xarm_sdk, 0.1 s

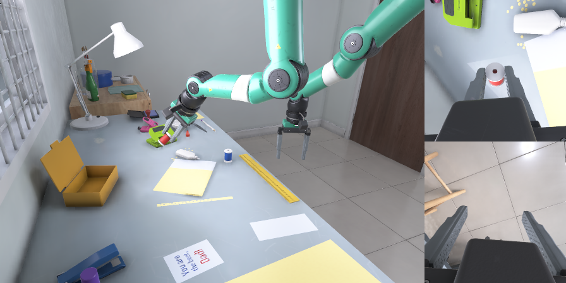R 272 43 -2, 0 0 -100, 0 -100 0, 80. L 175 474 108, 37 49 -79, -33 -72 -61, 27. Base. Camera -662 266 459, 91 7 -40, 8 -100 0
right.set_servo_cartesian([271.7, 43.3, -1.9, -179.9, 0.0, 0.0])
right.set_gripper_position(850)
left.set_servo_cartesian([174.6, 473.8, 107.8, -142.3, -6.0, -29.6])
left.set_gripper_position(282)
base.move(0.0, 0.0, 0.0)

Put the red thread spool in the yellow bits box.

right.set_servo_cartesian([271.4, 43.4, -1.5, -180.0, 0.0, 0.0])
left.set_servo_cartesian([116.2, 543.8, 109.7, -145.1, 18.4, -42.6])
left.set_gripper_position(5)
